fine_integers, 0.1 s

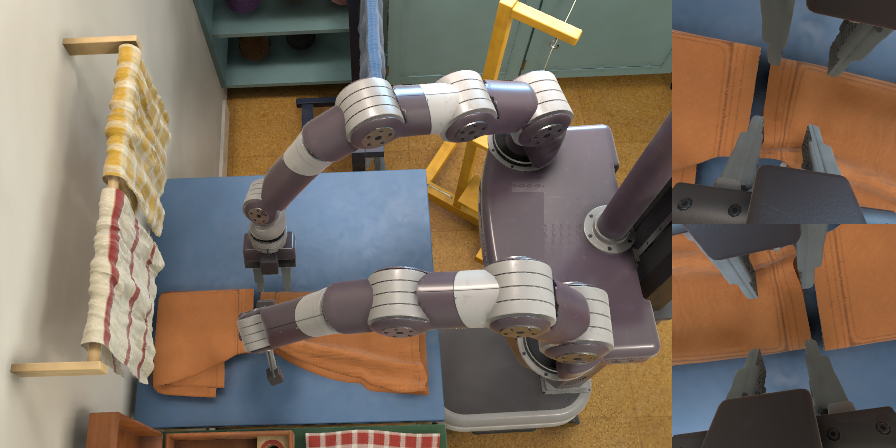R 547 -2 874, 4 33 -94, 100 -2 4, 41. L 555 78 869, 4 -33 -94, -100 2 -5, 40. Base. Camera 384 487 2246, 2 -40 -91, -100 5 -5
54655,-202,87403,-20660,-20422,-3977,4051,55472,7771,86925,20265,-20845,4015,3977,0,0,0

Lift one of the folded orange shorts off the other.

54777,-267,86103,-20653,-20350,-3698,4051,55488,7694,85021,20385,-20731,3736,3976,12,-14,3
